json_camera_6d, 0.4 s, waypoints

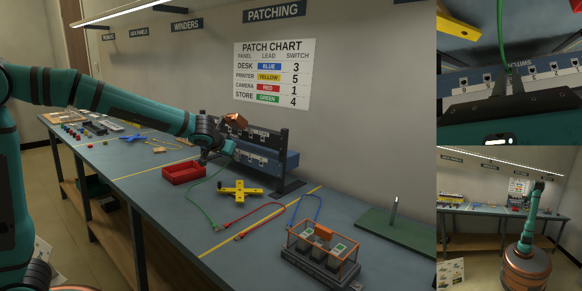R 59 42 1031, 50 40 77, -77 -20 61, 12. Base. Camera 1284, 0 -95 -31
{"arm": {"position": [0.059, 0.042, 1.031], "rotation": [-0.397, 0.894, -0.209, -0.768, -0.199, 0.609], "gripper": 0.012}, "base": [0.000, 0.000, 0.000]}

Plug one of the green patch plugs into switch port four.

{"arm": {"position": [0.061, 0.035, 1.037], "rotation": [-0.538, 0.809, -0.239, -0.664, -0.232, 0.710], "gripper": 0.000}, "base": [0.000, 0.000, 0.000]}
